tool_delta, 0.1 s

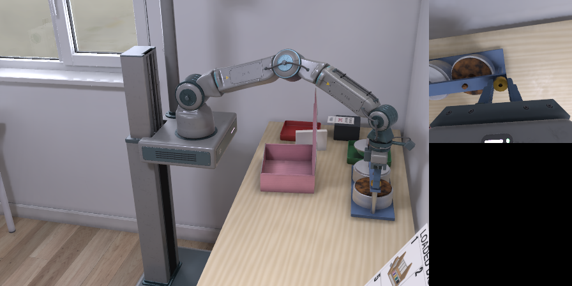R 488 822 1380, 0 100 -1, -30 -1 -95, 29. Base. Camera 958, -2 43 90, 100 5 0

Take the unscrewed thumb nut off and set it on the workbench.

R500500500500499439489 B500500500
